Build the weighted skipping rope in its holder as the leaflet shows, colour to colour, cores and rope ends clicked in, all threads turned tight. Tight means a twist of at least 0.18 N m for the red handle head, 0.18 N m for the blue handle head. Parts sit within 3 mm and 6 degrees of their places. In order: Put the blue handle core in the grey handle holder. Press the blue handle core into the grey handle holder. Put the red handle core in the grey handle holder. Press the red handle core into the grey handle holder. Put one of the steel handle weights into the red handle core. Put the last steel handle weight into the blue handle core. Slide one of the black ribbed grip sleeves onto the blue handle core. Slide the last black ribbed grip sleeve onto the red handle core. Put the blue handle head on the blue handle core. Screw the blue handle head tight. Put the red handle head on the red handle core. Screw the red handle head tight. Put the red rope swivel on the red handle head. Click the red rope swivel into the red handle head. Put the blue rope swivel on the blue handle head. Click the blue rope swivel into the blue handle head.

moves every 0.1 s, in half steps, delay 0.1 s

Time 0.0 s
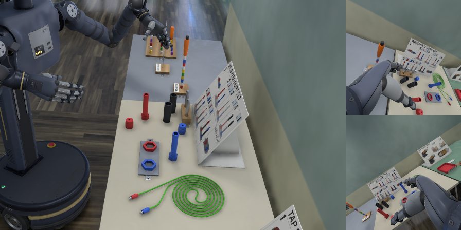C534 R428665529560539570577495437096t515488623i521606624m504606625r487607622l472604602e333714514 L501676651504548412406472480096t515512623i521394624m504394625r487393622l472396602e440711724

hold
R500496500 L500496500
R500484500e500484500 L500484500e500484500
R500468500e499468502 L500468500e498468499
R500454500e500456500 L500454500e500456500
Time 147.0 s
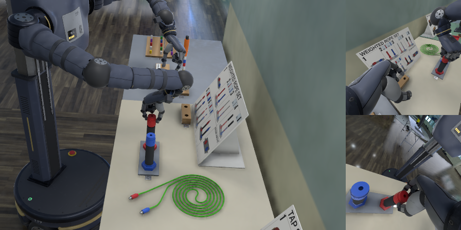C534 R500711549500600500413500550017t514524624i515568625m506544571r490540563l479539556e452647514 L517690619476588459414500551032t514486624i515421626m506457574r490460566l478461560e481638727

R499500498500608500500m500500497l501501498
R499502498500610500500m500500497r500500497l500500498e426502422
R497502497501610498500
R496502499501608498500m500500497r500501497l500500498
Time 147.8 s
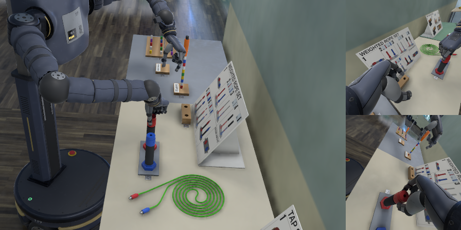C534 R500711548500600499551501586016t514525624i515568625m507544563r490541557l478540552e425644489 L517689619476588459414500551032t514486624i515421626m506457574r490460566l478461560e481638727

R496502501500572500500m500501499r500501499l500501499e477454484
R496502501500566500500
R495502503500562500500e485504494
R495502503500564500500t505517496r499502500e477544492
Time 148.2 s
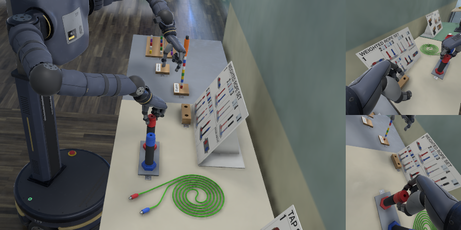C534 R500711548499600500585501553017t513525624i515568625m507545563r490542556l478541551e422638487 L517689619476588459414500551032t514486624i515421626m506457574r490460566l478461560e481638727

R495502503500574500500e484570500
R497502503500580500500e493586511
R497502503499574498500
R497502503499562498500t504515496i502484495
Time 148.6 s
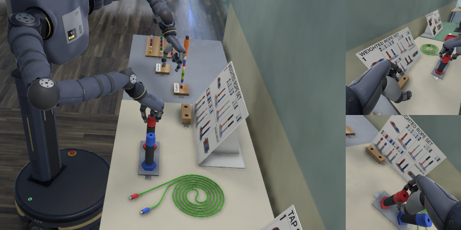C534 R500711548500600500600500508017t515525624i515568625m507545563r490543556l478541551e420653488 L517690618476588459414500551032t514486624i515421626m506457574r490460566l478461560e481638727

R499500504500538500500t501506499i500493499
R499500504500516500500t499500500i500501500
Rt500498500i501502500
Rt501497500i501503500
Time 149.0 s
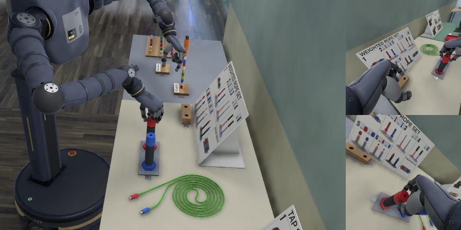C534 R500711548500600500599500490020t514523624i515571626m507545563r490543556l478541551e422655490 L517690619476588459414500551032t514486624i515421626m506457574r490460566l478461560e481638727

Rt501496500i501503500
Rt501496500i500505500m500499504r500498503l500499503
Ri499503500m500499506r500499504
R500500500500498500500m500500506r500498506l501498506
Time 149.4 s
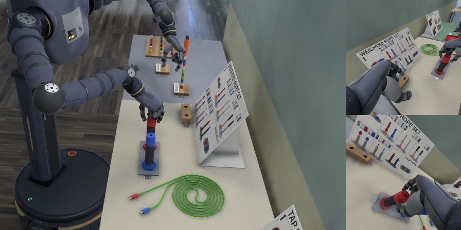C534 R500711548500600500600500490026t515519624i515575626m507544566r490542559l478540553e422655490 L517690619476588459414500551032t514486624i515421626m506457574r490460566l478461560e481638727

R500500500500482500500t500499500m500500506r500500504l501499503
R500500500500460500500m500500505r500500502l500500503
R498500499499436502500m500499504r500500502l500500502e480470482
R498500499499418502500e496432484
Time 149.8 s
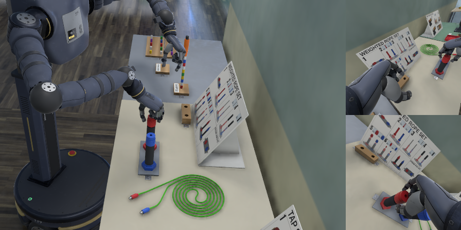C534 R500712549499600500598501517026t515518624i515576626m507544573r490542563l478539557e419652488 L517690619476588459414500551032t514486624i515421626m506457574r490460566l478461560e481638727

R499500498502418501500r500500502l501500502e505420489
R503498497502428499500r500499501e515440500
R502498499502434499500r500499501
R500498500500434500500r500499501
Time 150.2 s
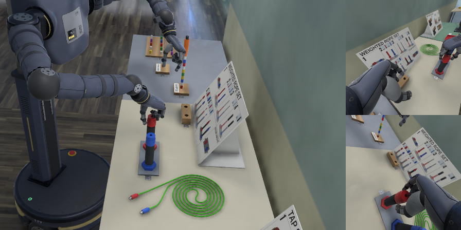C534 R500712548500600500575500566026t515518624i515576626m507543574r490541565l479539559e421640487 L517690619476588459414500551032t514486624i515421626m506457574r490460566l478461560e481638727

R498500499500432500500
R500500500502428501500
R500500500502418501500e539524525
R499500502500406500500
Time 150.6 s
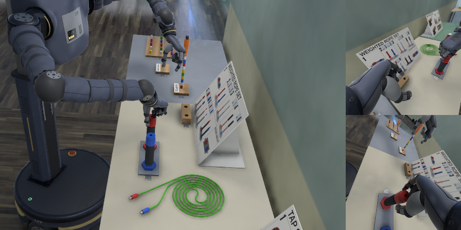C534 R500712548500600500531500595026t515518624i515576626m507543574r490540566l479539559e427645490 L517690619476588459414500551032t514486624i515421626m506457574r490460566l478461560e481638727

R501498502500398500500
R501500502500394500500e578510563
R500500500500392500500
R500500500500392500500
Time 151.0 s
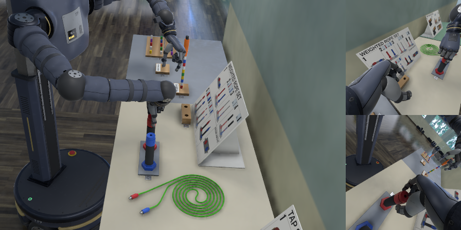C534 R500711548501600501456500590026t515518624i515576626m507543574r490540566l479539559e442648502 L517689619476588459414501551032t514486624i515421626m506457574r490460566l478461560e481638727

R500500500498394501500e568492576
R500500500498394501500
R501498498496400499500t500505500i500494500
R501500498496408499500e533484548
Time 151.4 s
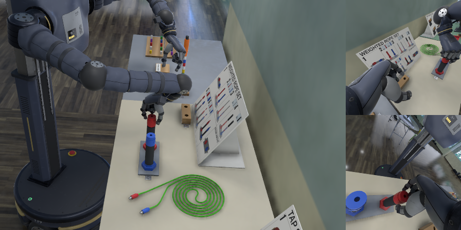C534 R500711549500600501406500535025t515519624i515574626m507543574r490540566l479539559e454647517 L517690619476588459414500551032t514486624i515421626m506457574r490460566l478461560e481638727

R501500496498428499500i500494500
R501500498498456501500t500504500i500494500
R499500498498482501500t500501500i500498500
R501500498498498499500t500505499i501493498
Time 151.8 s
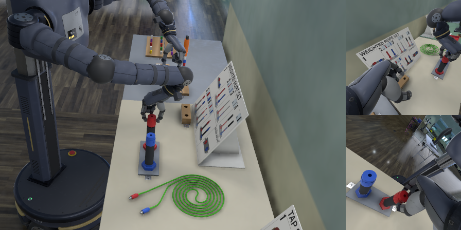C534 R500711549500600500400500500019t515522625i514570626m507543574r490540566l479539559e457645522 L517690619476588459414500551032t514486624i515421626m506457574r490460566l478461560e481638727

R501500498500520500500t501511497i502487496m500500497r500500497l500500497
R500500500500548500500t501516496i502483495l501500497
R500500500500574500500m500500497r500500497e478506467
R500500500501592498500t502517496i503482495m500500497r500500497l501501498
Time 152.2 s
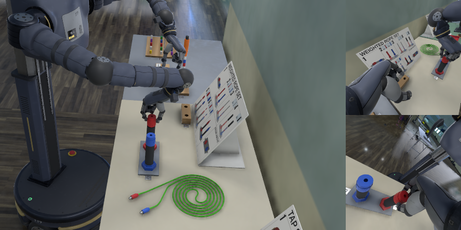C534 R500712549500600500408500539017t514524624i515568625m507543570r490540562l479539556e455646518 L517690619476588459414500551032t514486624i515421626m506457574r490460566l478461560e481638727

R501500498499604498500t502518496i503481495m500500497l500500498
R499500498500608500500m500500497r500500497l500500498e437508425
R499500498500608500500m500500497r500501497l500500498
R499500498500608500500t503518496m500500497l500501498e425502426
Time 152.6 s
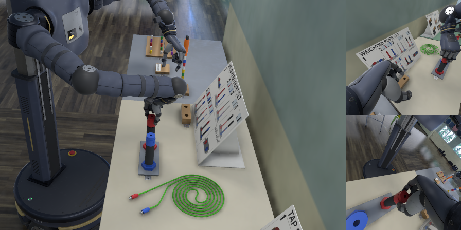C534 R500712549500600499453501588017t514524624i515568625m507543567r490540559l479540554e443648504 L517690619476588459414500551032t514486624i515421626m506457574r490460566l478461560e481638727

R498502499501608498500
R498502499501608498500m500501498r500501498l500501498e420488437
R498502499501602498500
R498502499501590498500e448464463
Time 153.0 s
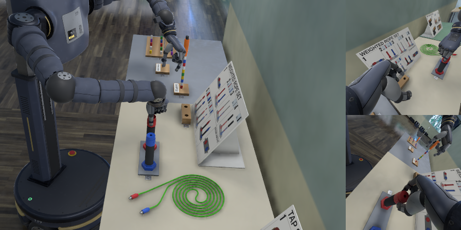C534 R500712548499600499528501596017t514524624i515568625m507544564r490542557l478541552e428646491 L517689619476588459414501551032t514486624i515421626m506457574r490460566l478461560e481638727

R498502499501582498500m500501499r500501499l500501499
R496502499501574498500e477452484
R496502499501564498500
R496502501500560500500e488490493 Le501502498
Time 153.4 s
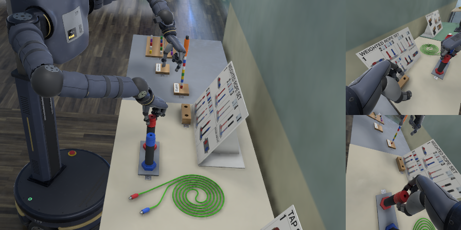C534 R500712548500600500573500568017t514524624i515568625m507545563r490542556l478542551e423637487 L517690619476588459414500551032t514486624i515421626m506457574r490460566l478461560e481638727

R496502501500562500500e483528493
R496502501500570500500e482564497
R498502501498578499500e490588508
R498502501498576499500e500582515
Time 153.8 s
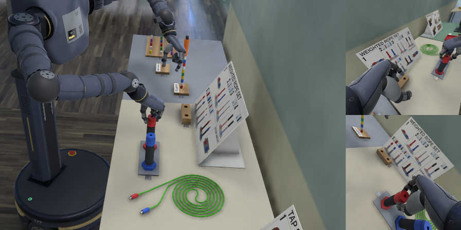C534 R500712548499600500598500517017t514525624i515569626m507545563r490543556l478542551e420648487 L517690619476588459414500551032t514486624i515421626m506457574r490460566l478461560e481637727

R498502501499566498500
R498500501498546499500t502509498i502490498
R498500501498522499500t499500500i500500501
Rt500498500i500501500
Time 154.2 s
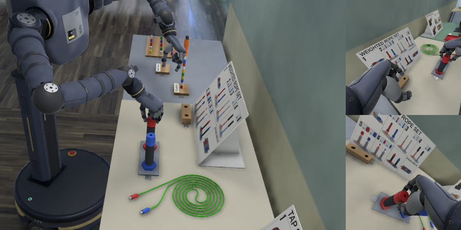C534 R500712548500600500600500490018t514524624i515570626m507545563r490543556l478542551e422655490 L517690619476588459414500551032t514486624i515421626m506457574r490460566l478461560e481637727

Rt500497500i500502499
R499502502t500496500i500503499
Rt500495500i500506500m500499503r500499502l500499501
Rt501496500i500505500m500499506r500497503l501497503
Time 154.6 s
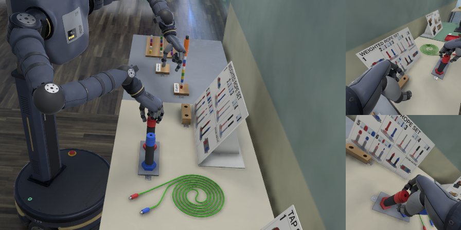C534 R500712548500600500599500490026t514519624i515575626m507544565r490542557l478541551e422655490 L517690619476588459414500551032t514486624i515421626m506457574r490460566l478461560e481637727

Rt501498500i500502500m500498507r500498506l501498506
R500498500500488500500m499500506r500499504l500500504
R500498500500470500500m499500505r500500503l500500503
R499500498501446502500r500500502l500500502
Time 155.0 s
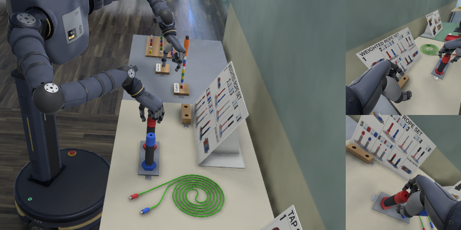C534 R500712549500600500600500500027t515518624i515576626m506543572r490540562l478540556e421654489 L517690619476588459414500551032t514486624i515421626m506457574r490460566l478461560e481637727

R498502499501424502500m500500502r500500502e488444482
R498500499502416501500r500500502l500500502e504414486
R501498498501424498500r500500502e512422495
R502498499501434498500r500500502l501500501
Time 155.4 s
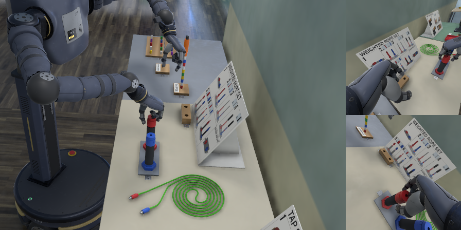C534 R500712549500600499582501558027t515517624i515576626m506543574r490540565l478540559e421641486 L517690619476588459414500551032t514486624i515421626m506457574r490460566l478461560e481637727

R502498499502438501500l501499501
R501500498502434501500
R500500500502428501500
R499500502502424501500e534528521
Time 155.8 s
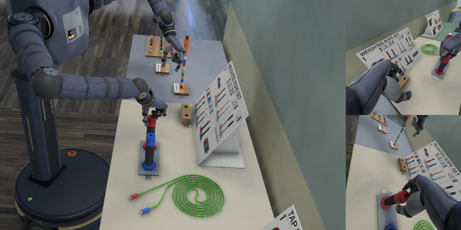C534 R500712548500600500551501586027t515517624i515576626m506543574r490540566l479539560e424643488 L517690619476588459414500551032t514486624i515421626m506457574r490460566l478461560e481637727

R500498500500414500500
R500498500500402500500
R499500502500394500500e576516558
R499500502500392500500
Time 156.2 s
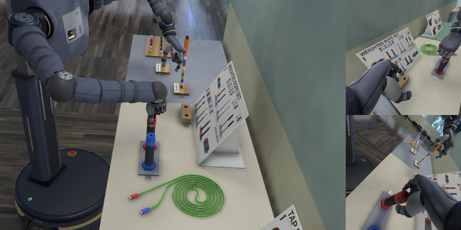C534 R500712548500600500484500599027t515517624i515576626m506543574r490540566l479539560e436648497 L517690619476588459414500551032t514486624i515421626m506457574r490460566l478461560e481637727

R500500500500394500500e576496570
R500500500500394500500
R501498498498394499500
R501500498496394501500t500504500i500495500e557486573
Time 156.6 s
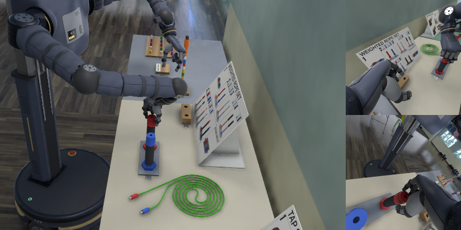C534 R500712549501600502420499559027t515517624i515576626m506543574r490540566l479539560e450648512 L517690619476588459414500551032t514486624i515421626m506457574r490460566l478461560e481638727

R501500498496404501500t500505500i500494500
R501500498498418499500t500505500i500494500
R501500498498442499500t500504500i500494500
R500500500498468499500t500504500i500494500
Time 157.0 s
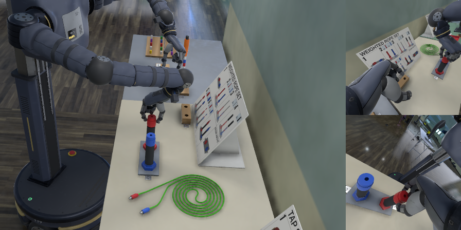C534 R500712549500600501400500504019t515522624i515570626m506543574r490540566l479539560e457645521 L517690619476588459414500551032t514486624i515421626m506457574r490460566l478461560e481637727

R501500498498490499500t500501500i500497500
R501500498498508499500t500507499i501491498m500500499r500501499l500500499
R500500500498534499500t501514496i502485495m500500497r500500497l500500497e496500491
R500502500500560500500t502518495i503481494l501500497
